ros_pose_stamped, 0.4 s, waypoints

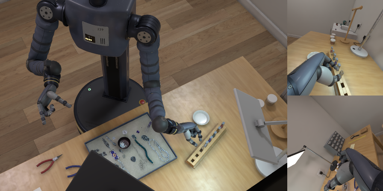R 530 -28 321, 58 81 -8, 81 -58 -5, 72, tips 15 -12 123, 15 106 124, 6 43 74, -10 40 66, -21 39 59. L 383 564 91, 33 66 -67, 89 -45 0, 9, tips 15 -29 125, 15 -63 126, 6 -44 75, -10 -40 66, -21 -39 60. Camera 1058 429 1495, -51 -10 -85, -26 97 4
right_pose: {position: {x: 0.5303, y: -0.0279, z: 0.3206}, orientation: {x: -0.662, y: -0.319, z: -0.594, w: 0.327}}
right_gripper: {position: 0.0718}
right_thumb: {thumb_x: 0.0151, thumb_y: -0.0123, thumb_z: 0.1230}
right_index: {index_x: 0.0153, index_y: 0.1055, index_z: 0.1238}
right_middle: {middle_x: 0.0060, middle_y: 0.0435, middle_z: 0.0745}
right_ring: {ring_x: -0.0100, ring_y: 0.0397, ring_z: 0.0661}
right_little: {little_x: -0.0210, little_y: 0.0390, little_z: 0.0593}
left_pose: {position: {x: 0.3833, y: 0.5640, z: 0.0907}, orientation: {x: -0.777, y: -0.482, z: -0.346, w: 0.211}}
left_gripper: {position: 0.0091}
left_thumb: {thumb_x: 0.0151, thumb_y: -0.0293, thumb_z: 0.1247}
left_index: {index_x: 0.0154, index_y: -0.0632, index_z: 0.1256}
left_middle: {middle_x: 0.0062, middle_y: -0.0436, middle_z: 0.0746}
left_ring: {ring_x: -0.0098, ring_y: -0.0402, ring_z: 0.0657}
left_little: {little_x: -0.0214, little_y: -0.0391, little_z: 0.0598}

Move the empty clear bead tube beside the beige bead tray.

right_pose: {position: {x: 0.5303, y: -0.0277, z: 0.3205}, orientation: {x: -0.662, y: -0.319, z: -0.594, w: 0.327}}
right_gripper: {position: 0.0713}
right_thumb: {thumb_x: 0.0149, thumb_y: -0.0120, thumb_z: 0.1231}
right_index: {index_x: 0.0156, index_y: 0.1056, index_z: 0.1242}
right_middle: {middle_x: 0.0061, middle_y: 0.0437, middle_z: 0.0738}
right_ring: {ring_x: -0.0101, ring_y: 0.0398, ring_z: 0.0657}
right_little: {little_x: -0.0207, little_y: 0.0390, little_z: 0.0593}
left_pose: {position: {x: 0.3941, y: 0.5889, z: 0.0571}, orientation: {x: -0.777, y: -0.482, z: -0.346, w: 0.212}}
left_gripper: {position: 0.0094}
left_thumb: {thumb_x: 0.0156, thumb_y: -0.0290, thumb_z: 0.1249}
left_index: {index_x: 0.0152, index_y: -0.0638, index_z: 0.1257}
left_middle: {middle_x: 0.0062, middle_y: -0.0434, middle_z: 0.0746}
left_ring: {ring_x: -0.0094, ring_y: -0.0402, ring_z: 0.0659}
left_little: {little_x: -0.0211, little_y: -0.0390, little_z: 0.0604}
